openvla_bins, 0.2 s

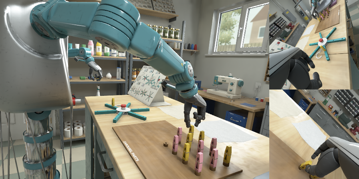R 227 134 619, -8 98 17, 92 1 40, 13, tips 16 27 125, 15 66 125, 6 43 74. L -270 -57 1101, -5 98 18, -93 -12 35, 6, tips 17 -31 107, 18 -62 108, 6 -44 74. Base. Camera 316, 5 -98 -19

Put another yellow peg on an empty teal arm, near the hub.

128 133 129 128 128 128 33 128 128 128 128 128 128 128 128 128 128 128 128 128 128 128 18 128 128 128 128 128 128 128 128 128 128 128 128
